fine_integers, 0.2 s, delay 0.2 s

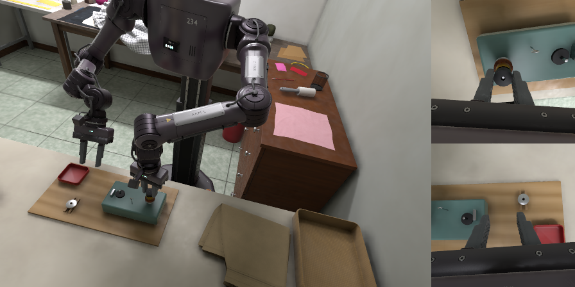R 498 -145 181, 53 10 -84, 18 -98 0, 41. L 490 65 125, 0 0 -100, -9 -100 0, 27. Camera 937 317 840, -73 -11 -67, -30 94 17
49838,-14494,18086,-29505,-2666,-8728,4088,48964,6546,12524,-31367,1366,71,2696

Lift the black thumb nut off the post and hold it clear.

49857,-14478,18075,-29508,-2664,-8723,4088,49060,6557,12793,-31393,-3,91,1524
